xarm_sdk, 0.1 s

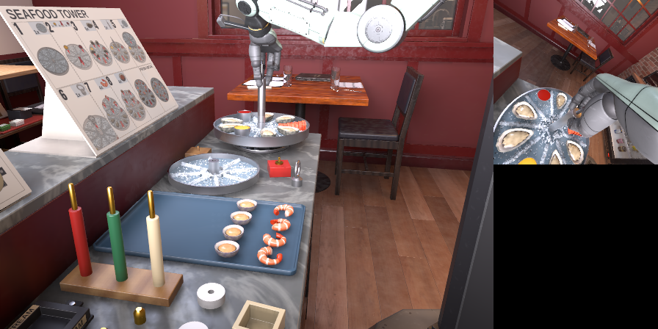R 305 -605 208, 0 -1 -100, -81 -59 0, 16, tips 18 38 148, 31 73 150, 8 74 150, -13 52 67. Base. Camera 959 430 404, -47 -81 -36, -86 50 0
arm.set_servo_cartesian([305.4, -604.7, 208.1, 179.9, -0.4, -54.2])
arm.set_gripper_position(119)
arm.move_thumb(18.3, 38.3, 148.1)
arm.move_index(30.6, 73.1, 149.5)
arm.move_middle(8.3, 74.0, 149.6)
arm.move_ring(-13.4, 51.9, 67.4)
base.move(0.0, 0.0, 0.0)

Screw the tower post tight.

arm.set_servo_cartesian([305.4, -605.9, 208.0, 179.6, 0.0, -70.3])
arm.set_gripper_position(10)
arm.move_thumb(21.6, 51.7, 144.3)
arm.move_index(30.2, 67.7, 148.3)
arm.move_middle(8.1, 67.6, 147.0)
arm.move_ring(-13.4, 52.0, 67.4)
